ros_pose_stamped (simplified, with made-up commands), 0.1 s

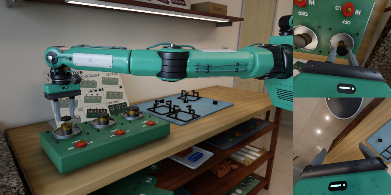R 342 -197 295, 0 0 -100, 28 96 0, 110. L 249 977 131, 0 -1 -100, -32 95 -1, 37. Base. Camera -522 961 381, 91 -35 -24, -36 -93 0
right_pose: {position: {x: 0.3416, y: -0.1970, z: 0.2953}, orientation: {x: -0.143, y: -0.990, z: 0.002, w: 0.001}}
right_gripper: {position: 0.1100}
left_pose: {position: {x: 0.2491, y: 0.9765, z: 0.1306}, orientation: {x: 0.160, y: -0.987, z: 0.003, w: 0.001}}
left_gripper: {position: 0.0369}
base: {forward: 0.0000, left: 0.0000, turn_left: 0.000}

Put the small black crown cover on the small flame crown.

right_pose: {position: {x: 0.3413, y: -0.1973, z: 0.2954}, orientation: {x: -0.143, y: -0.990, z: 0.002, w: 0.001}}
left_pose: {position: {x: 0.2493, y: 0.9763, z: 0.1270}, orientation: {x: 0.161, y: -0.987, z: 0.002, w: 0.000}}
left_gripper: {position: 0.0269}
base: {forward: 0.0001, left: -0.0001, turn_left: 0.000}
